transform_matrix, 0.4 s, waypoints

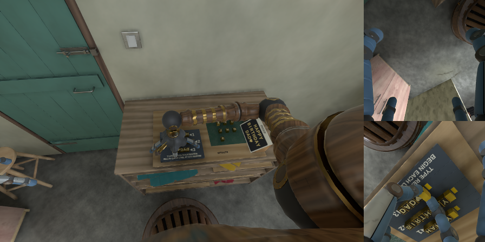R 454 -80 62, 0 -1 -100, 98 -17 0, 18, tips 0 -18 179, 129 0 170, 0 20 180, -130 0 169. L 365 555 300, 0 0 -100, 0 -100 0, 195, tips 0 110 179, 110 0 179, 0 -110 179, -110 0 179. Base. Head -16 55. Camera 103 -18 847, 55 -16 -82, -28 -96 0
right matrix: 0.175 0.985 0.000 0.454 0.985 -0.175 -0.006 -0.080 -0.006 0.001 -1.000 0.062; gripper: 0.018; thumb: 0.000 -0.018 0.179; index: 0.129 0.000 0.170; middle: 0.000 0.020 0.180; ring: -0.130 0.000 0.169
left matrix: 1.000 0.000 -0.002 0.365 0.000 -1.000 -0.002 0.555 -0.002 0.002 -1.000 0.300; gripper: 0.195; thumb: 0.000 0.110 0.179; index: 0.110 0.000 0.179; middle: 0.000 -0.110 0.179; ring: -0.110 0.000 0.179
base: 0.000 0.000 0.000
head: -0.282 0.960

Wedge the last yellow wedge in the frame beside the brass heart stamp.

right matrix: 0.174 0.985 0.000 0.453 0.985 -0.174 -0.006 -0.083 -0.006 0.001 -1.000 0.056; gripper: 0.003; thumb: 0.000 -0.013 0.177; middle: 0.000 0.013 0.176; ring: -0.130 0.000 0.170
left matrix: 1.000 0.000 -0.001 0.365 0.000 -1.000 -0.001 0.555 -0.001 0.001 -1.000 0.300
head: -0.280 0.959
